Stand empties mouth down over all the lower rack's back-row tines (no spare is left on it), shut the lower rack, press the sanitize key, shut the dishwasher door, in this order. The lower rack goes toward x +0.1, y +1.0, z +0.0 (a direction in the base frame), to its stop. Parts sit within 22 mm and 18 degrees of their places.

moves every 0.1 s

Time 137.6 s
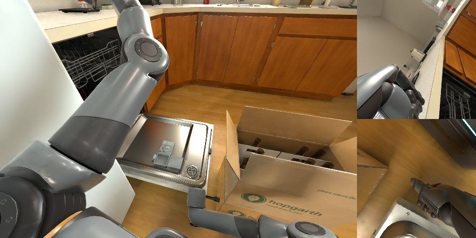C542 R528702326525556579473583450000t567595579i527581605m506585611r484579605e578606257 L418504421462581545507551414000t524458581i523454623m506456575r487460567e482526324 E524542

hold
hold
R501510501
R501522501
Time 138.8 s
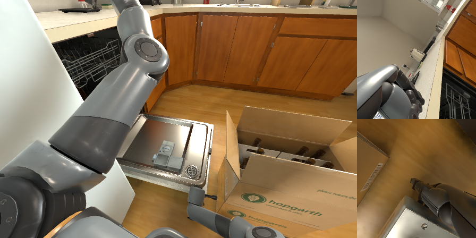C542 R531721334524556580473583450000t567595579i527581605m506585611r484579605e555611256 L418504421462581545507551414000t524458581i523454623m506456575r487460567e482526324 E524542

R501483505502501500500
R500479502503501500500
R500469501506501500500
R497458501509501500500
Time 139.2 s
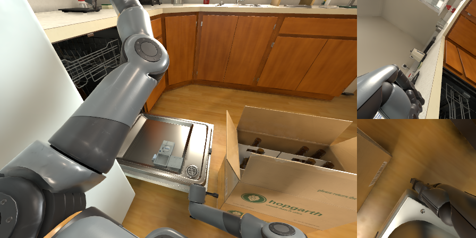C542 R532712335526552582473585455000t567595579i527582605m506585611r484586607e566609257 L418504421462581545507551414000t524458581i523454623m506456575r487460567e482526324 E524542

R494448501511501500500r501492498
R491444502511500501500r501491498 L500498498
R489445503511500501500r501489497 L499499499
R487445504511499501500r501488497
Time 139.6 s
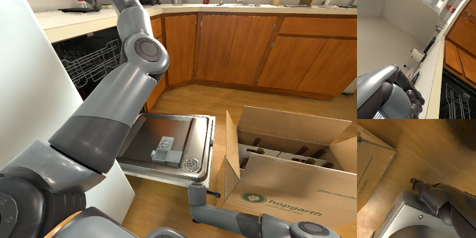C542 R530690336527538588475591468000t567595579i527581605m506585611r484585607e580604257 L418504421462581545507551414000t524458581i523454623m506456575r487460567e481526324 E524542

R486445505511498501500r501488496
R484444505512496501500r501489496e515486506
R482444506512496501500
R480445506511495501500r501491497
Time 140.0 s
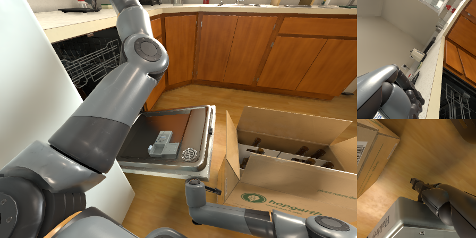C542 R525667338523524594477596482000t567595579i527581605m506585611r484578605e587599259 L418504421462581545507551414000t524458581i523454623m506456575r487460567e481526324 E524542

R479445506510494501500
R478447507510494502500r501494498
R475448508510493502500r500495499
R474448508510493501500
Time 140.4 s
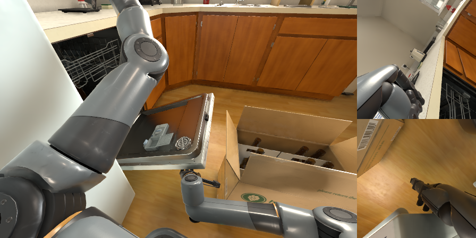C542 R517646340514510598478597493000t567595579i527581605m506585611r484576604e589593263 L418504421462581545507551414000t524458581i523454623m506456575r487460567e481526324 E524542

R473449508509492501500r500496500
R471450509509492502500r500497500
R469451510509492502500r500498500
R468452510509492502500r500499501
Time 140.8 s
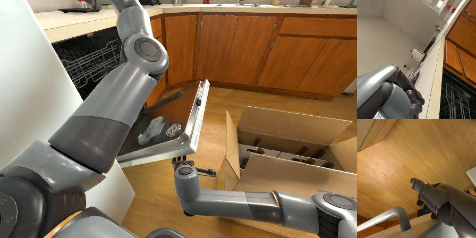C542 R506625344503498600479598503000t567595579i527581605m506585611r484576604e588588268 L418504421462581545507551414000t524458581i523454623m506456575r487460567e481526324 E524542

R466453511508492502500
R465455511508492503500r500500501
R463455512508491503500r500501501
R462457512508492503500
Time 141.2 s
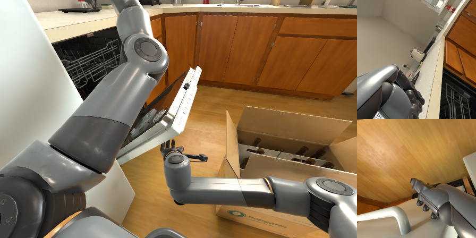C542 R493606349491486599476596511000t567595579i527581605m506585611r484576604e583582275 L418504421462581545507551414000t524458581i523454623m506456575r487460567e481526324 E524542

R461458513507492504500r500502502 L500500500
R460459514507492504500r500502502
R459461514506493505500r500503502
R459464514506494506500
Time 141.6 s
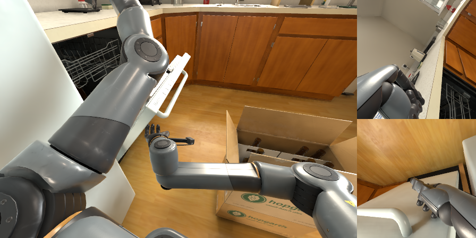C542 R477589354481476595470594517000t567595579i527581605m506585611r484578605e574576281 L418504421462581545507551414000t524458581i523454623m506456575r487460567e481526324 E524542

R461468513505495506500r500502502
R465473513504496505500
R470477511503497505500r500501502
R474481509503498505500r500501502
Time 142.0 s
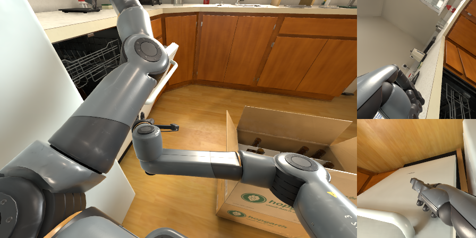C542 R463578359477469592463590521000t567595579i527581605m506585611r484579605e563573284 L418504421462581545507551414000t524458581i523454623m506456575r487460567e482526324 E524542

R478485507503498504500
R483489506502498504500e486491504
R490493504e492490504
Rr500499501
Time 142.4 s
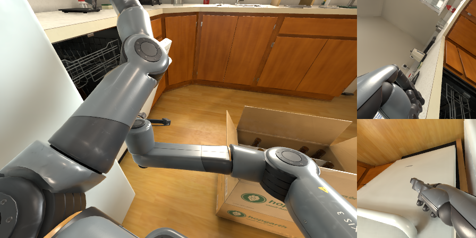C542 R456573361476465591458588523000t567595579i527581605m506585611r484580607e558570286 L418504421462581545507551414000t524458581i523454623m506456575r487460567e482526324 E524542

hold
R498499501r500499500
R498500500r500499500 L502500500
R502504498 L509503503499502501500
